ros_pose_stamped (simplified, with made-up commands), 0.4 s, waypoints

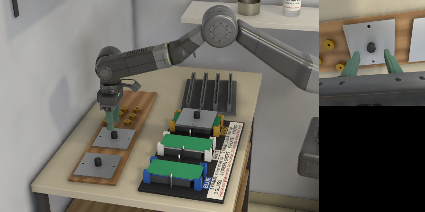R 772 176 78, 1 0 -100, -17 99 0, 50. Base. Camera 17 1526 948, 35 -81 -47, -92 -39 -2
pose: {position: {x: 0.7721, y: 0.1762, z: 0.0779}, orientation: {x: -0.085, y: 0.996, z: 0.001, w: 0.004}}
gripper: {position: 0.0499}
base: {forward: 0.0000, left: 0.0000, turn_left: 0.000}

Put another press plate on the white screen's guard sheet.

pose: {position: {x: 0.7724, y: 0.1749, z: 0.0342}, orientation: {x: -0.085, y: 0.996, z: 0.002, w: -0.001}}
